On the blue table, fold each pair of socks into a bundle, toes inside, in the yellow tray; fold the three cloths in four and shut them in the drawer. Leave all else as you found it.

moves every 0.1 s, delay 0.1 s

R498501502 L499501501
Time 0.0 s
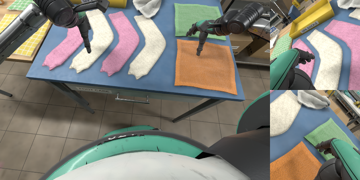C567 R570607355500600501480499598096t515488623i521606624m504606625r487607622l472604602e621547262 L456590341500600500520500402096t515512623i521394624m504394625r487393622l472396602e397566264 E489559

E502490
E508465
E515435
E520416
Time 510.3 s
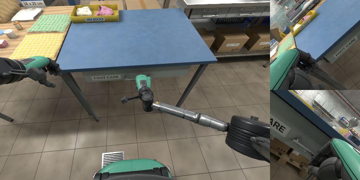C555 R507642361495584555492445583000t516539624i521550625m504543621r488548620l472553609e580588273 L423592326500599514494514401037t515479624i521428625m504427625r488427622l472425609e371540227 E495547

R502502486
R500501493t501503499m500502501
Rm501500500
Rm501499500
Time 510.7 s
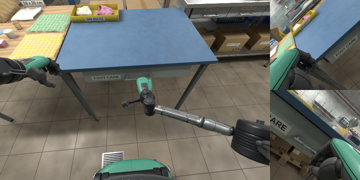C555 R508643357494584554491446584000t516540624i521550625m503551625r488551621l472553609e582588271 L423592326500599514494514401037t515479624i521428625m504427625r488427622l472425609e371540226 E495547

hold
hold
hold
hold
R499501500
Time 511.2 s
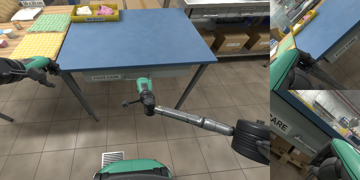C555 R508643357494584554491446584000t516540623i521550625m504550625r488551621l472553609e582588270 L423593326500599514494514401037t515479624i521428625m504427625r488427622l472425609e371540226 E495547

hold
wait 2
R501500490t501498501i500503501m500504502r499505502l499504501e510497497 Lt500506500i500494500m500494500r500494500l500494500
R503499479499499500500t500477504i502523504m500521505r498522505l496519503 Lt500512500i500488500m500489500r500489500l501491500
R506498474498499499500t501457502i501542502m500542503r499545502l497541498 Lt500516500i500484500m500484500r500486500l501487500
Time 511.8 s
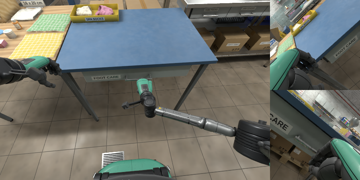C555 R508642352494584553491446584009t516534625i522557627m503557628r486559624l470560611e585588269 L423593326501599514494514401048t515484624i521421625m504421625r488421622l473420609e371539226 E495547

R507498475497499499500t500453497i499548497m501548498r500545498l500543492 Lt500517500i500483500m500483500r500483500l500487498
R508496477497499500500r502529496l503527491 Lt500517500i500483500m500483500r500482500l500487496
R510494479496499499500m500516496r501514496l503512494 Lt500517499i500488500m500483500r500483499l500488495
R514490483494499499500r501506498 Li500493499r500489499l499491496
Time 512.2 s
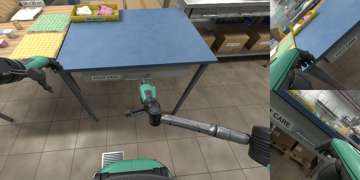C555 R512640342494587549489450586096t516488623i521605625m504604626r487604622l471602603e592586264 L423592326500599514494514401093t515507624i521399626m504399626r488398622l473402606e371539226 E495547

R516486488494499499500l501502499 Li500495499l499493497
R517483492494498499500t499501500e525479498
R517482494493498499500e525477499
R517482495493499499500e523476498
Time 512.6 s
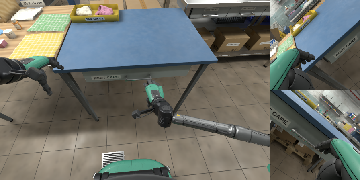C555 R521632336494592540486460590096t515488623i521605624m504606625r488607621l472604602e602578263 L423592326500599514494514401096t515512623i521396625m504393626r488393621l472397603e371539226 E495547

R517481496494499499500e522477497
R517480498494498499500
R517481499494498499500
R517480501495499499500
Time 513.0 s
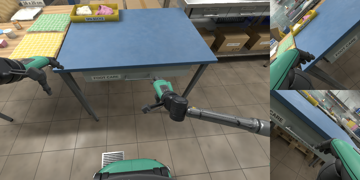C555 R529624335494595532484467593096t515488623i521605624m504606625r488607621l472604602e610569262 L423592326500599514494514401096t515512623i521396625m504393626r488393621l472397603e371539226 E495547

R517481501495499499500
R517480501495499499500
R516480501495499499500
R516480501495498499500
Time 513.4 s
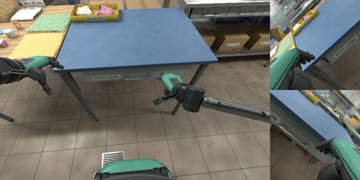C555 R536615334495597525482474595096t515488623i521605624m504606625r488607621l472604602e616559261 L423592326500599514494514401096t515512623i521396625m504393626r488393621l472397603e371539226 E495547

R516479502495498499500
R516479502495499499500
R515479503496499499500
R515480503496499499500
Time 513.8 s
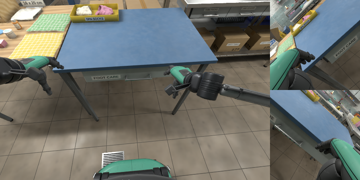C555 R542607335496598520479480596096t515488623i521605624m504606625r488607621l472604602e621550258 L423592326500599514494514401096t515512623i521396625m504393626r488393621l472397603e371539226 E495547

R515480503496499499500
R514481502496499499500
R511484502
R507489502498499499500
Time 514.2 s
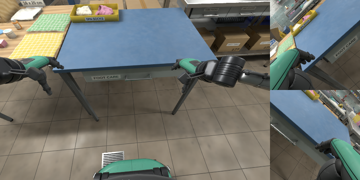C555 R549598335497599515478485596096t515488623i521605624m504606625r488607621l472604602e623543255 L423592326500599514494514401096t515512623i521396625m504393626r488393621l472397603e371539226 E495547

R504493503
R502497502
R500500501
hold
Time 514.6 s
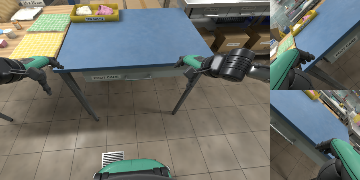C555 R550597335497599514477486596096t515488623i521605624m504606625r488607621l472604602e624542254 L423592326500599514494514401096t515512623i521396625m504393626r488393621l472397603e371539226 E495547

hold
hold
hold
hold
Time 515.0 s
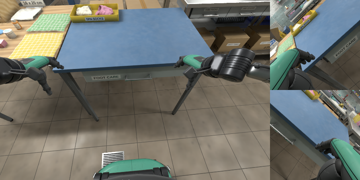C555 R550597335497599514477486596096t515488623i521605624m504606625r488607621l472604602e624542254 L423592326500599514494514401096t515512623i521396625m504393626r488393621l472397603e371539226 E495547

hold
hold
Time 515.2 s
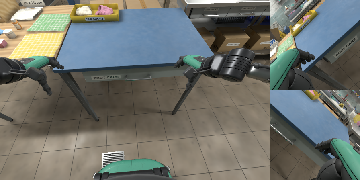C555 R550597335497599514477486596096t515488623i521605624m504606625r488607621l472604602e624542254 L423592326500599514494514401096t515512623i521396625m504393626r488393621l472397603e371539226 E495547

hold
hold
hold
hold
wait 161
done
